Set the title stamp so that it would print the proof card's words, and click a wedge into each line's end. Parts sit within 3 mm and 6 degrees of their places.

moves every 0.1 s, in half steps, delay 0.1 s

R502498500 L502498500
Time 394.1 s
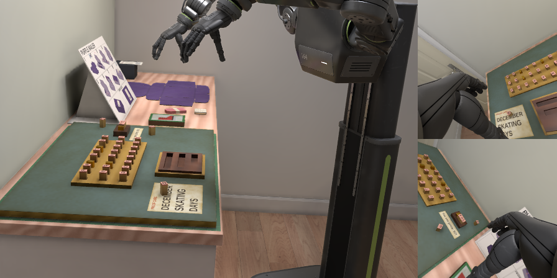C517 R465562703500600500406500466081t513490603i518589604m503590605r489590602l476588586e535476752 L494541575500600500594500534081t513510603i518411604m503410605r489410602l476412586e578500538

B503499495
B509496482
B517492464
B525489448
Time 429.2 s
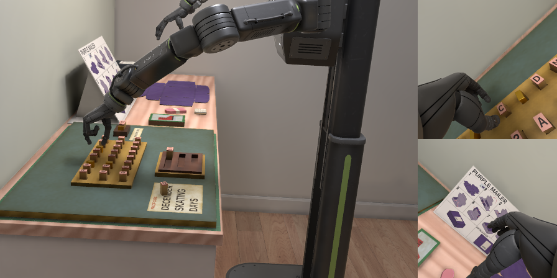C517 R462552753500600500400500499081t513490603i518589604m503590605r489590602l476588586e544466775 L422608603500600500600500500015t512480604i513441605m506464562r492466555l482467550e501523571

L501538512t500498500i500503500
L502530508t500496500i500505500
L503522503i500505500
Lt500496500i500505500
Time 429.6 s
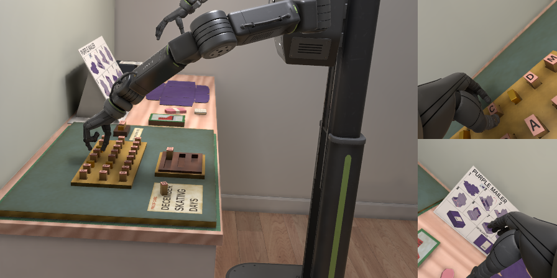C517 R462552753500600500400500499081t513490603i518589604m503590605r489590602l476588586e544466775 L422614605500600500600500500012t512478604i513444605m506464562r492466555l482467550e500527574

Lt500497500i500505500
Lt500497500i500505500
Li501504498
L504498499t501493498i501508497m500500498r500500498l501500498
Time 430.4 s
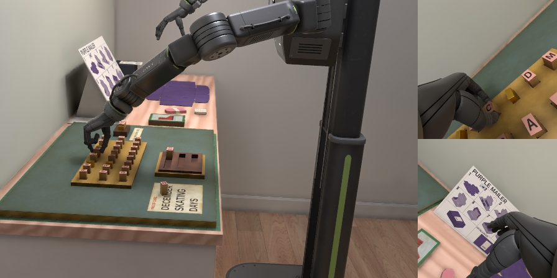C517 R462552753500600500400500499081t513490603i518589604m503590605r489590602l476588586e544466775 L422614606500600500600500500006t513475604i513449605m506463560r492466553l483467548e500528574

L510432498499514494500t501489497m500500497r500500498l500500498
L522438499499538484500
L537452500495562477500m500500497r500500498l500500498e511466477
L551468501491590467500
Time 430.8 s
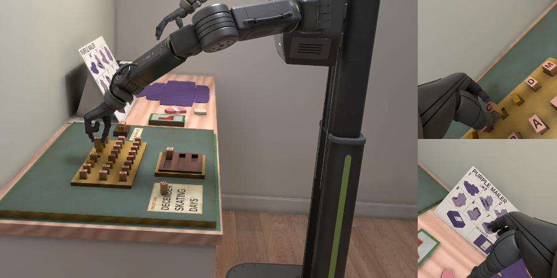C517 R462552753500600500400500499081t513490603i518589604m503590605r489590602l476588586e544466775 L423606606503600499600497493006t513475604i514449605m506463557r492466551l482467546e501522571

L560480505486610464500i501511496m500500498r500500498l500499498
L569488508482624465500
L576494510481634469500m500499498r500499498
L580496510481636478500e497510505
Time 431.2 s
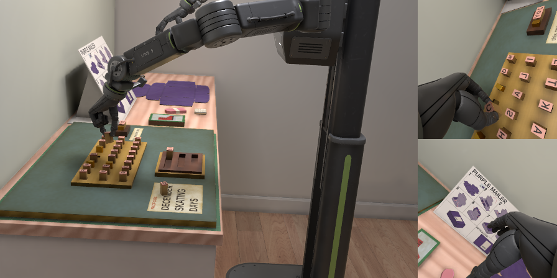C517 R462552753500600500400500499081t513490603i518589604m503590605r489590602l476588586e544465776 L432602605517598486582478447006t513475604i513449605m506463554r492466549l482466544e502520568

L583498507482638483500e502504500
L583498505486638491500e507502492
L584498502493638495500e511502485
L585500498501636496500e516504480
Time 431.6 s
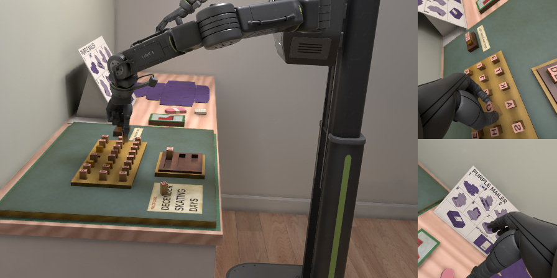C517 R462552753500600500400500499081t513490603i518589604m503590605r489590602l476588586e544466775 L443601606508593465525464410006t513475604i513449605m506462553r492465548l482466544e503521568

L585500496509636496500e518502478
L583500495516636490500e513504485
L583500495523636483500e503504495
L578498493525636474500e488488513
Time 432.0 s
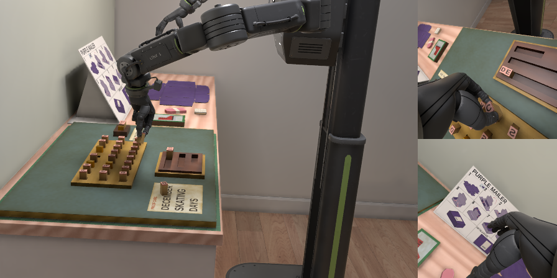C517 R462552753500600500400500499081t513490603i518589604m503590605r489590602l476588586e544466775 L455601606485594470458466416006t513475604i513449605m506462553r492465548l482466544e506521564

L576500494525634466500e469470535
L569500496521624463500e454462555
L561504497514610462500e451462566
L544508497508582470500e453468567
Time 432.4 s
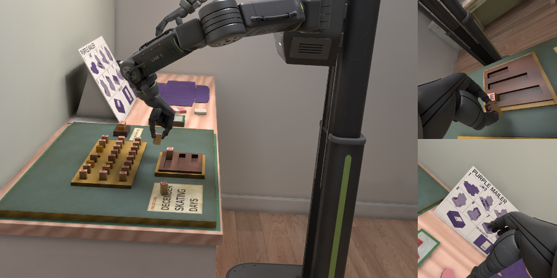C517 R462552753500600500400500499081t513490603i518589604m503590605r489590602l476588586e544465775 L467602606486599494409485462006t513475604i513449605m506462553r492465548l482466544e503518567

L530512498503556477500e467484554
L516524497e476500542
L509536496
L505540497
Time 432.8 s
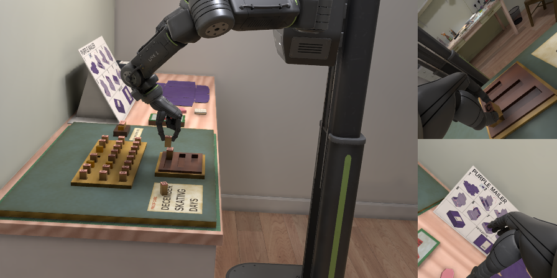C517 R462552753500600500400500499081t513490603i518589604m503590605r489590602l476588586e544465775 L473604606499600500400499498006t513475604i513449605m506462553r492465548l482466544e498515575

L504536499
L502524500
hold
hold
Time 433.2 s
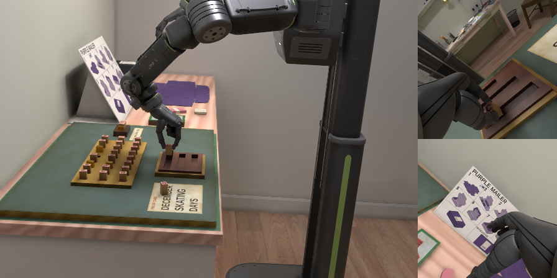C517 R462552753500600500400500499081t513490603i518589604m503590605r489590602l476588586e544465775 L473609605500600500400500500006t513475604i513449605m506462553r492465548l482466544e496518578

hold
L502498500500502500500
hold
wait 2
L504502501
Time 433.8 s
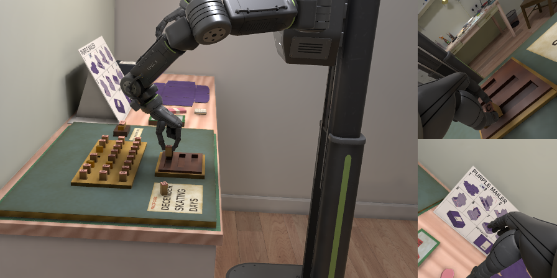C517 R462552753500600500400500499081t513490603i518589604m503590605r489590602l476588586e544465775 L473610606500600500400500501006t513475604i513449605m506462553r492465548l482466544e496519578

L504506501
L507510503
L507512503
L507514503
L504514501
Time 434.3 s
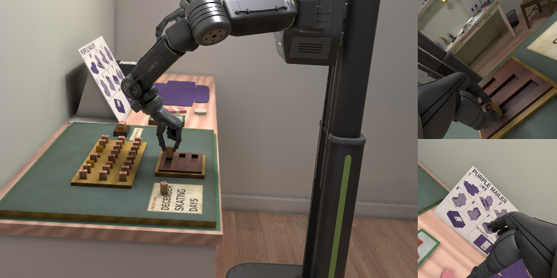C517 R462552753500600500400500499081t513490603i518589604m503590605r489590602l476588586e544465775 L474611606500600500400500501006t513475604i513449605m506462553r492465548l482466544e496519578

L502514502
L500512502502500498500
L500510502
L502506502
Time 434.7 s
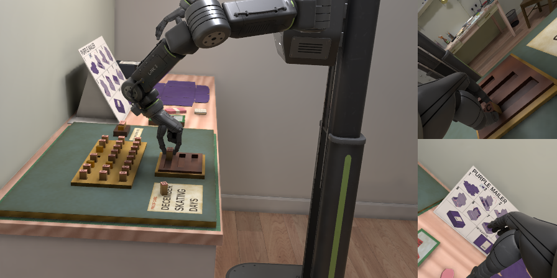C517 R462552753500600500400500499081t513490603i518589604m503590605r489590602l476588586e544465775 L474614606501600500400501501006t513475604i513449605m506462553r492465548l482466544e496521579

hold
hold
L502500500t501490497i502509497r500499499l500499499
L502500502t500496499i500504499
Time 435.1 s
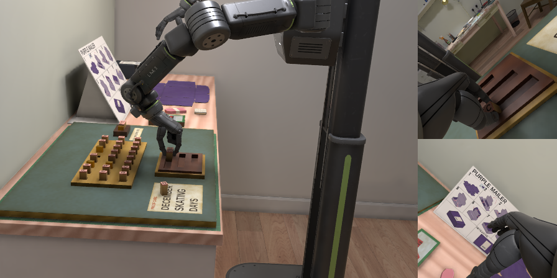C517 R462552753500600500400500499081t513490603i518589604m503590605r489590602l476588586e544465775 L474614607502600501400502501006t513475604i513449605m506462553r492465548l482466544e496522580

Lt500501500i500499500r500501500l500500501
L500500502t500501500r500501501l500501501
L500500500t500502500i500498500
Lt500502500i500498500
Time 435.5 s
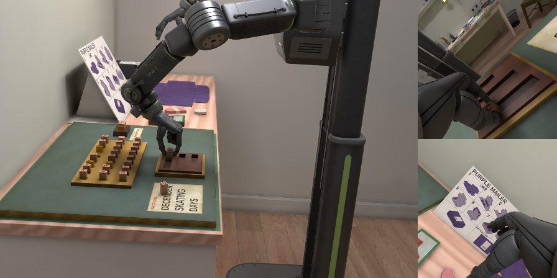C517 R462552753500600500400500499081t513490603i518589604m503590605r489590602l476588586e544465775 L474614607501600501400501501009t513476604i513448605m506462553r492466548l482466544e496522580

hold
L502494500t500501500i500498500m500501502r500500501l500500501
L502486500t500499500m500501506r500500503l500500502
L502476500500498502500t500501500i500497500m500502506
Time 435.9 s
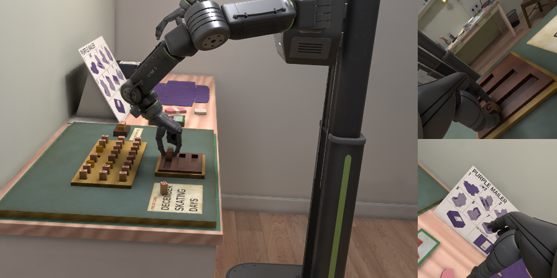C517 R462552753500600500400500499081t513490603i518589604m503590605r489590602l476588586e544465775 L474614607502600501400502501011t513478604i513445605m506463553r492466548l482466544e496523580

L500466500498494502500t500502500i500497500m500500503e502472491
L498460502499484506500m499500502r500500503l501502503e506466482
L492460510497462515500m499499504e511466473
L488466519495436524500t500501500r499500503l501501502e518470461
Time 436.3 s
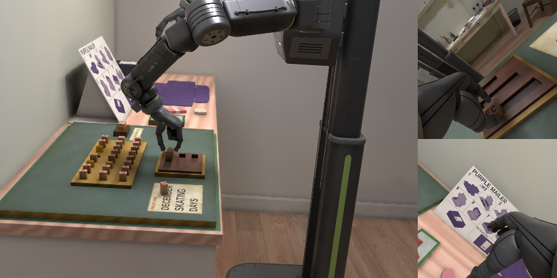C517 R462552753500600500400500499081t513490603i518589604m503590605r489590602l476588586e544465775 L473610607500600500400500498014t512479604i513442605m506464559r492466552l482467547e496519578

L480476531491408533500m500500502l500500501e533488444
L473484538485386536500m500500501r500500502e537502443
L468490544481374535500l500499501e533506452
L465494544478366529500e519506473
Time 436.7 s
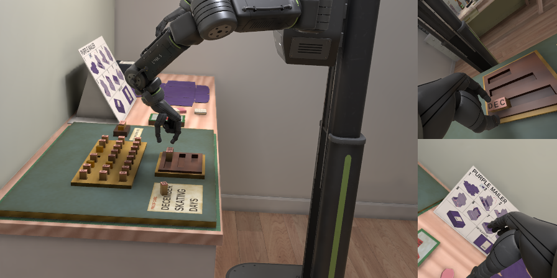C517 R462552753500600500400500499081t513490603i518589604m503590605r489590602l476588586e544465775 L470606611486599492410484459015t512480604i513442605m505464562r491466555l482468549e500515571

L461496547478364523500e503500495
L459496548481364514500
L459498548488364509500e489498517
L459498546495364503500
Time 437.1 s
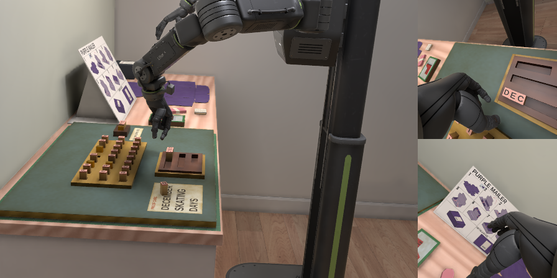C517 R462552753500600500400500499081t513490603i518589604m503590605r489590602l476588586e544465775 L464605617487594469461466414015t512480604i513442605m505464562r492466555l482467550e502515568

L458500542503364503500
L457500540511364504500e492506512
L459498535517364511500e498506502
L460498535522364518500e502512498
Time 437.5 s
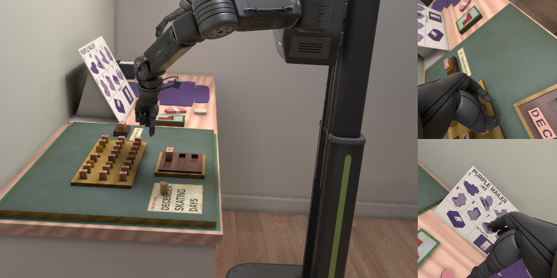C517 R462552753500600500400500499081t513490603i518589604m503590605r489590602l476588586e544465775 L458605624511594466528465411015t512480604i513442605m505464562r492466555l482467550e500515571

L464498534524366528500e513538485
L467500536524368534500e516560486
L470502533521378539500e512574497
L472504531517392541500e503572514
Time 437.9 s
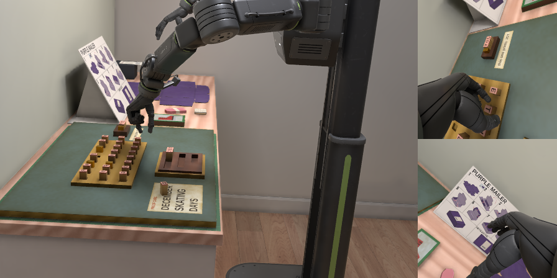C517 R462552753500600500400500499081t513490603i518589604m503590605r489590602l476588586e544465775 L453605630518598487583478449015t512480604i513442605m505464562r492466556l482467550e501519570

L476508523511418534500
L485514517505446525500
L492512510503470516500
L498508502500486508500
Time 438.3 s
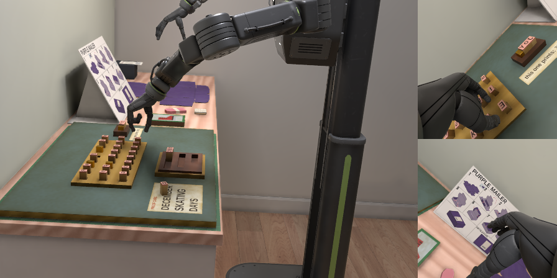C517 R462552753500600500400500499081t513490603i518589604m503590605r489590602l476588586e544465775 L448607634503600500600497494015t512480604i513442605m505464562r492466556l482467550e501529572

hold
hold
hold
hold
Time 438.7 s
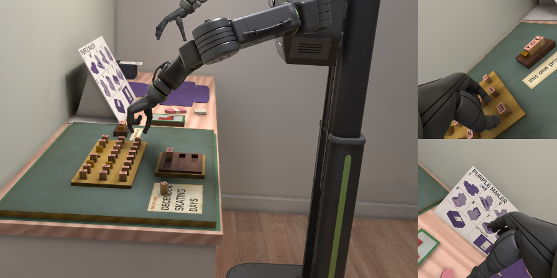C517 R462552753500600500400500499081t513490603i518589604m503590605r489590602l476588586e544465775 L448608635500600500600500501015t512480604i513442605m505464562r492466556l482467550e501531573

L499514504
L498526511
L499536513500502500500
L500538510t500498500i499503500
L501530506t500495500i499505500
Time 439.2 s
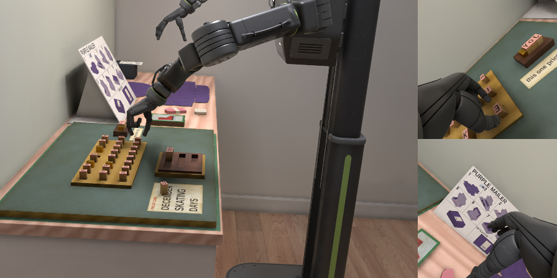C517 R462552753500600500400500499081t513490603i518589604m503590605r489590602l476588586e544465775 L447611636500600500600500500015t512480604i513442605m505464562r492466556l482467550e501533575

L503522503i500505500
Lt500496500i501506500
Lt500496500i501506500
Lt501500500i500501500
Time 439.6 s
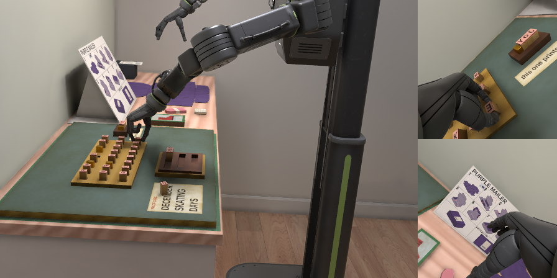C517 R462552753500600500400500499081t513490603i518589604m503590605r489590602l476588586e544465775 L447615637500600500600500500008t512476604i513447606m505464562r492466556l482467550e501535577

Lt501496499i501505498m500500499
L502498498t501491497i501509496m500500498r500500498l500500498
L502492498t501488496i502512496m500500497l501500498
L503480497r500500497
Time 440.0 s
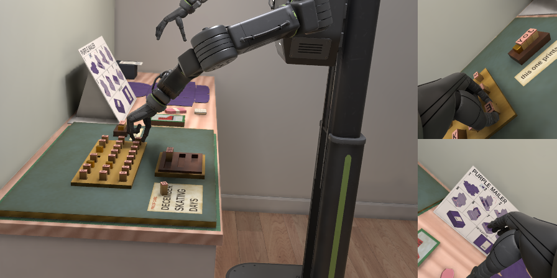C517 R462552753500600500400500499081t513490603i518589604m503590605r489590602l476588586e544465775 L447615637500600500600500500007t513475604i513449605m505463562r492466555l482467549e501536577

L503464497m500500497l501500498e496476493
L505446495r500500498e497464486
L510434488m500500497r500500498l500500498
L523438473
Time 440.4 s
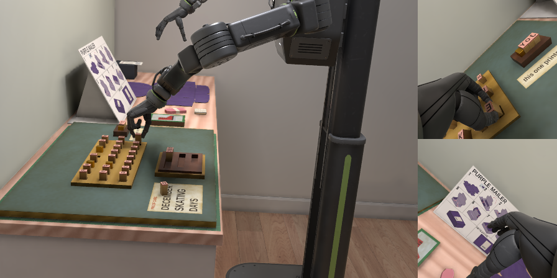C517 R462552753500600500400500499081t513490603i518589604m503590605r489590602l476588586e544465775 L447611637500600500600500500006t513474604i514449605m505463558r492466552l483467547e500533575

L537452453m500500497r500500498l500500498
L553468431
L566480414m500500498r500500498l500499498
L572488405e574482415
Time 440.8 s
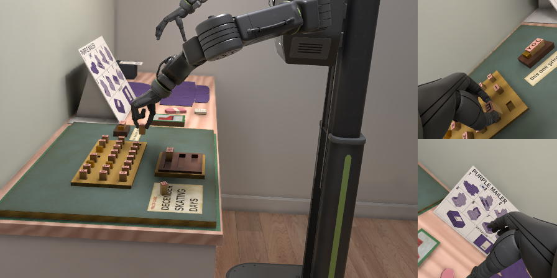C517 R462552753500600500400500499081t513490603i518589604m503590605r489590602l476588586e544465775 L452603631499600500600501500006t513474604i514449605m505463555r492466550l482467545e504528568

L575494400m500499498r500499498e580480417
L575498400
L576500404
L569502412
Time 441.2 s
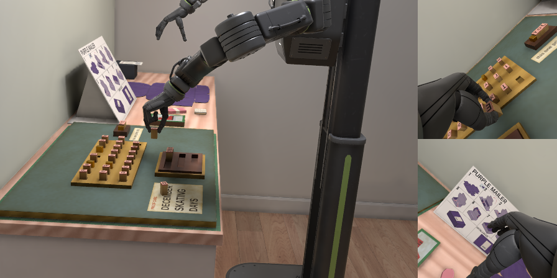C517 R462552753500600500400500499081t513490603i518589604m503590605r489590602l476588586e544465775 L462601616499600500600501500006t513474604i514449605m505462553r492465548l482466543e516525554

L561506423r499499499l500499500
L545510443
L531518463
L516528480
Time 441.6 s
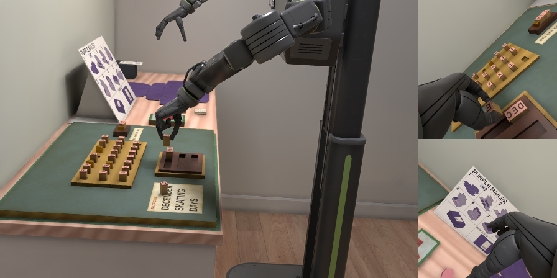C517 R463552753500600500400500499081t513490603i518589604m503590605r489590602l476588586e544465775 L472602604500600500600500500006t513474604i514449605m505462553r491464547l482465543e530523545

L508538490
L503540497
L502534500
hold
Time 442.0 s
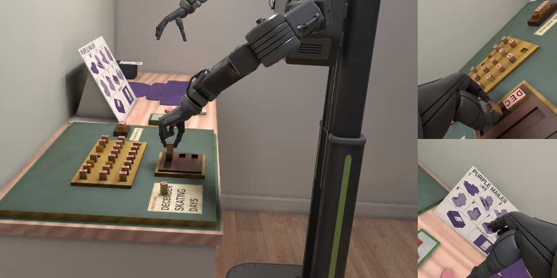C517 R462552753500600500400500499081t513490603i518589604m503590605r489590602l476588586e543465775 L474607601500600500600500500006t513474604i514449605m505462553r491464547l482465543e531525545

L502510500
hold
L502500500
hold
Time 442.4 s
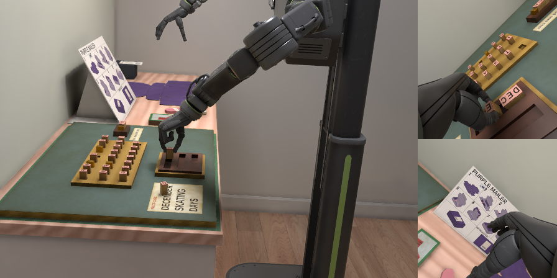C517 R462552753500600500400500499081t513490603i518589604m503590605r489590602l476588586e544465775 L474610601500600500600500500006t513474604i514449605m505462553r491464547l482465543e531526545

hold
L500500502
L499502506500498500500
L498502511500494500500e482502510
L499504513e480500510
L498508511
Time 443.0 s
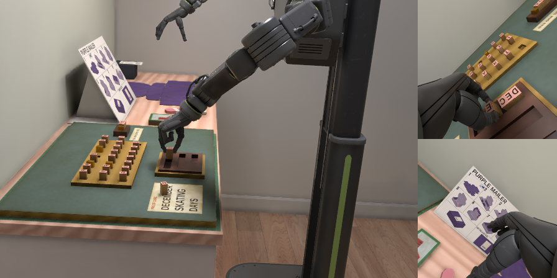C517 R462552753500600500400500499081t513490603i518589604m503590605r489590602l476588586e544465775 L474611602500600500600500501006t513474604i514449605m505462553r491464547l482465543e530527546

L497512507
L500514502
L502514502500500502500
L505514503
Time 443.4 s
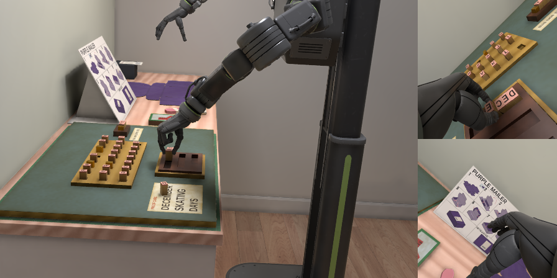C517 R462552753500600500400500499081t513490603i518589604m503590605r489590602l476588586e543465775 L473612603500600500600500502006t513474604i514449605m505462553r491464547l482465543e527527547

L503512503
L503508503500500502500
hold
hold
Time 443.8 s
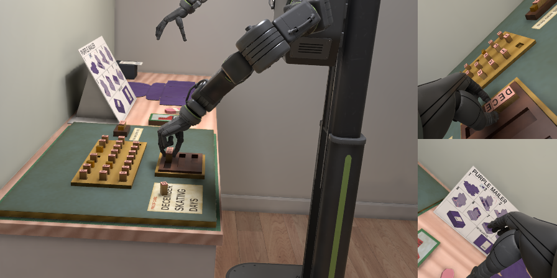C517 R462552753500600500400500499081t513490603i518589604m503590605r489590602l476588586e543465775 L473614604499600500600501502006t513474604i514449605m505462553r491464547l482465543e527529548

hold
L502500502t502491498i501510497
Lt500496499i500504499
Lt500501500i500499500
Lt500501500
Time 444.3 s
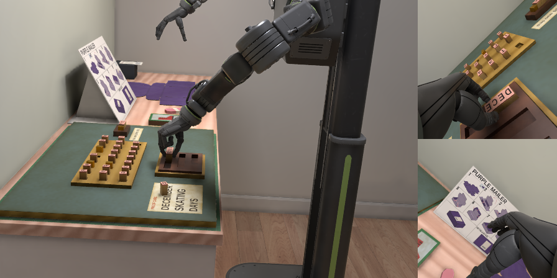C517 R462552753500600500400500499081t513490603i518589604m503590605r489590602l476588586e543465775 L473614604499600500600501502008t513475604i513448605m505462553r491464547l482465543e527529548

Lt500502500i500498500
hold
L504498499
L504494499i500498500m500501502r500500501l500500501
L502486500m500501506r500501504l500501503
L500476500t500502501i499497500m500501507r500501503
L497466503t500503501i499497500m500502504r500501505l501501504
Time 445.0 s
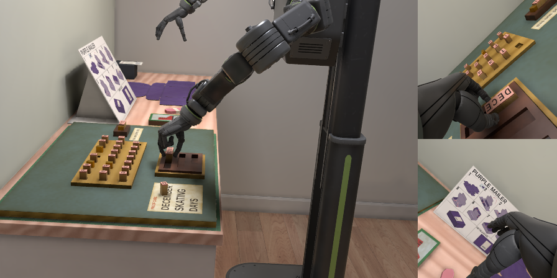C517 R462552753500600500400500499081t513490603i518589604m503590605r489590602l476588586e543465775 L473614604499600500600501502010t513477604i513445605m505463555r491465549l482466544e527529548

L490460508m500501503r500501504l500500503
L470460521t500501500m500500502r500501504
L446464534500504500500m500499503r500500502l500500501
L421474550m500499501e432492543
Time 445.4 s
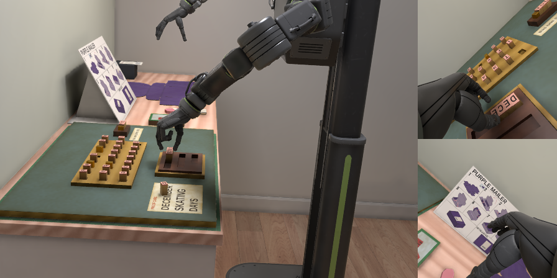C517 R462552753500600500400500499081t513490603i518589604m503590605r489590602l476588586e543465775 L472609605499600500600501502014t512480605i513442606m505465560r491466554l482466548e527527547

L402482560500506500500m500499501r500500501l501500501e416494559
L391488566500506500500e411496570
L388492569500508500500l500500501e412500578
L386494569500508500500l500501501e416502585
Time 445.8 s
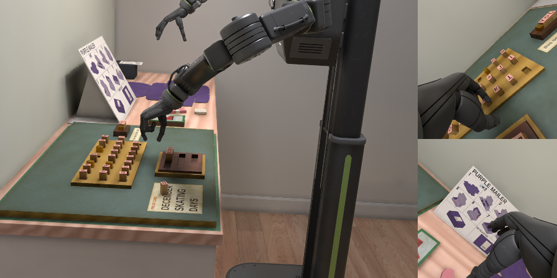C517 R462552753500600500400500499081t513490603i518589604m503590605r489590602l476588586e543465775 L458606613499600500600501500015t512480605i512441606m505464562r491466556l482466549e516526555

L386496569500506500500e421504591
L386498569500506500500e425504598
L388498569500506500500
L397500565500506502500
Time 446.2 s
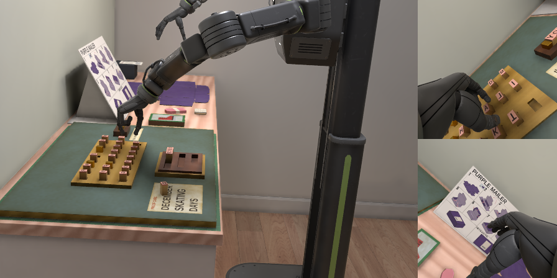C517 R462552753500600500400500499081t513490603i518589604m503590605r489590602l476588586e544465775 L440605624500600500600500496015t512480605i512441606m505464562r491466556l482467550e503526568

L412504556500506502500
L435510540
L458516525
L480514512
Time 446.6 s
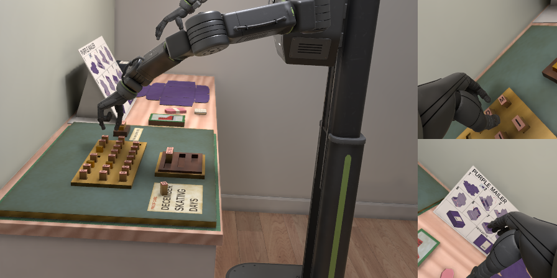C517 R462552753500600500400500499081t513490603i518589604m503590605r489590602l476588586e544465775 L425606633501600500600499493015t512480605i512441606m505463562r491466556l482467550e496528582

L493510504
hold
hold
hold
